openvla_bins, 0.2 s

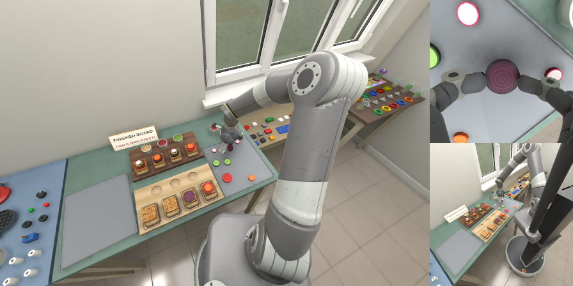R 79 25 906, 2 58 81, 54 -69 48, 37, tips 0 -30 158, 30 103 172, 0 30 160, -30 103 172. Base. Camera 777, 0 -61 -79

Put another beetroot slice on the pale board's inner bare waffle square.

110 134 102 128 124 123 37 128 128 128 128 127 128 128 128 128 128 128 128 128 128 128
